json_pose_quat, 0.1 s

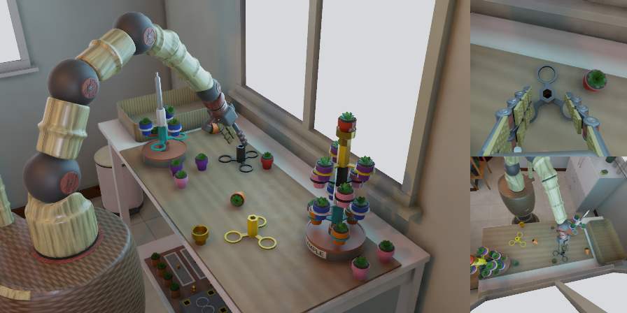R 815 59 112, 49 -5 -87, -10 -100 0, 54. Base. Camera -475 -963 992, 68 54 -50, 62 -79 -2
{"arm": {"position": [0.815, 0.059, 0.112], "rotation": [0.013, 0.966, -0.047, 0.254], "gripper": 0.054}, "base": [0.000, 0.000, 0.000]}

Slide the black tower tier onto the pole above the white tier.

{"arm": {"position": [0.816, 0.059, 0.109]}}
